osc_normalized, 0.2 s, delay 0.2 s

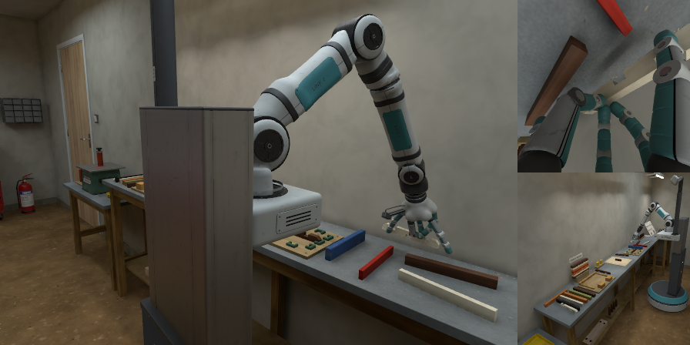R 663 -117 93, 45 -2 -89, 89 -4 45, 6, tips 0 -9 143, 97 -32 142, 9 15 147, -4 6 141, -95 -31 142. Base. Camera -370 -537 484, 62 76 -19, 78 -63 1

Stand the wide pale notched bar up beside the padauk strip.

[-0.042, 0.057, 0.013, -0.001, 0.020, -0.060, 1.00, 0.000, -0.005, 0.007, -0.018, 0.009, 0.009, 0.005, 0.011, 0.002, -0.002, 0.009, 0.005, 0.013, 0.004, 0.005, 0.000, 0.000, 0.000]
